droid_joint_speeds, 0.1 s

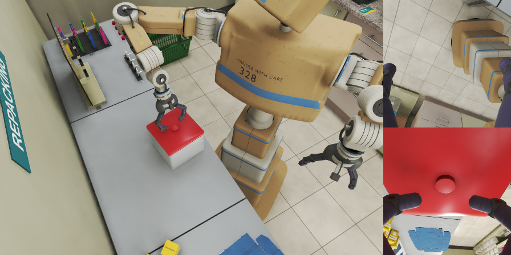R joints 103 66 -111 135 -60 -3 -1, 301 -271 994, 12 30 -94, -93 37 0, 53, tips 0 -37 130, 0 33 130. L joints 146 43 -123 128 -73 35 -102, 300 297 1152, 0 0 -100, 0 -100 0, 126, tips 0 75 146, 0 -74 147. Torso joints 586. Base. Camera 785 152 1925, -45 -32 -83, -53 85 -4

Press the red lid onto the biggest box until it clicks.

[0.57, 0.36, 0.31, 0.20, -0.50, 0.70, 0.09, 0.64, 0.000, 0.000, 0.000, 0.000, 0.000, 0.000, 0.00, 0.00, 0.00, 0.00, 0.00, 0.00, 0.00, 0.00, 0.000, 0.000, 0.000, 0.000, 0.000, 0.000, 0.000, 0.000, 0.000, 0.00]
